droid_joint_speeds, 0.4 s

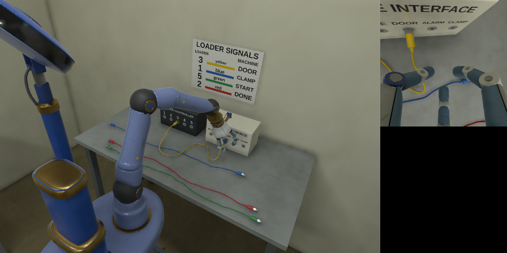R joints -8 16 -30 102 -1 39 106, 552 -191 115, 34 -27 -90, -57 -82 3, 35, tips 0 -26 146, 22 13 146, -22 13 146. Torso joints 394. Base. Camera -400 -539 874, 72 43 -55, 53 -85 3

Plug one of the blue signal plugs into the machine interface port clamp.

[-0.15, 0.12, -0.26, -0.02, -0.23, 0.09, 0.76, 0.75, 0.000, 0.000, 0.000, 0.000, 0.000, 0.000, 0.000, 0.000, 0.000, 0.000, 0.000, 0.000, 0.000]
